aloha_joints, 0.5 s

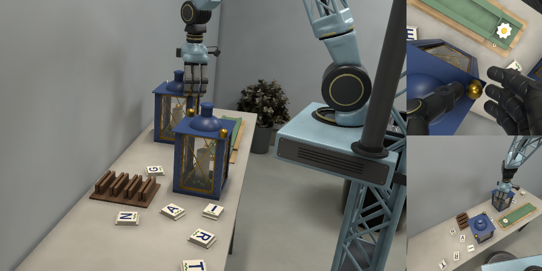R joints -13 21 -22 118 11 43 -150, 610 -50 235, 0 0 -100, -70 71 0, 33, tips 0 -29 176, 30 28 178, 0 27 178, -30 28 178. Torso joints 580. Camera -131 1209 651, 44 -81 -38, -87 -50 7
[-0.229, 0.369, -0.377, 2.056, 0.192, 0.751, -2.611, 0.22, 0.000, -0.029, 0.176, 0.030, 0.028, 0.178, 0.000, 0.027, 0.178, -0.030, 0.028, 0.178, 0.580]

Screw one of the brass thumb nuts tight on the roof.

[-0.229, 0.369, -0.378, 2.056, 0.193, 0.751, -2.608, 0.14, 0.000, -0.024, 0.176, 0.030, 0.023, 0.178, 0.000, 0.021, 0.178, -0.030, 0.024, 0.178, 0.580]
